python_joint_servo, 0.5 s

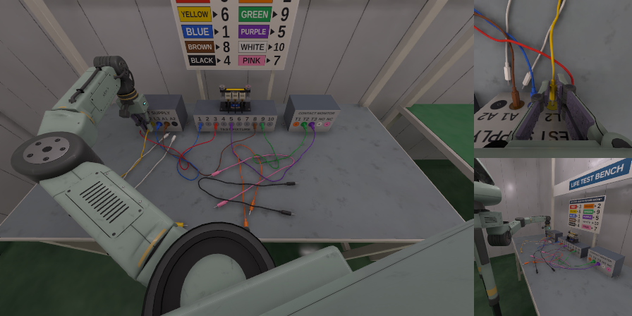R joints -46 100 92 59 -100 -93 5, 855 186 61, 0 0 -100, 30 95 0, 11. Torso joints 603. Base. Head -18 52. Camera 228 -23 526, 59 -19 -79, -31 -95 0
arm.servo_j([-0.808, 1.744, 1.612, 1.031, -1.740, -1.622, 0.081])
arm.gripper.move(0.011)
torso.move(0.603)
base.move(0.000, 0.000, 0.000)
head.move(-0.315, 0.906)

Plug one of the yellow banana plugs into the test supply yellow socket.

arm.servo_j([-0.757, 1.737, 1.614, 0.957, -1.730, -1.629, 0.103])
arm.gripper.move(0.000)
